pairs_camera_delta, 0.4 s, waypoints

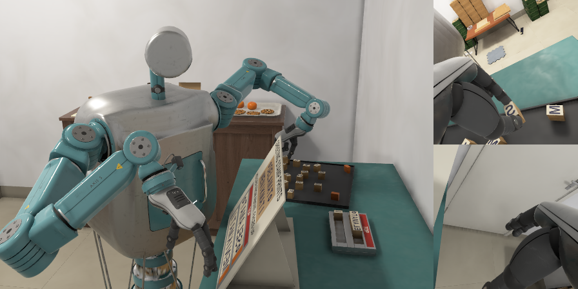R -52 213 847, 3 95 32, 71 21 -68, 96, tips 15 -12 123, 21 106 124, 4 106 125. L 250 42 1616, 4 86 51, 100 -5 1, 8, tips 15 -32 124, 15 -65 125, 7 -44 64. Base. Camera 650, -3 -95 -32

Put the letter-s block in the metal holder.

R: position x=+0 y=+0 z=+0 | L: position x=+17 y=+8 z=-63 rotation rx=+0.3 ry=-19.4 rz=-11.0 grip=-8 thumb thumb_x=+1 thumb_y=-15 thumb_z=-5 index index_x=+2 index_y=+15 index_z=-4 middle middle_x=+0 middle_y=-1 middle_z=-1
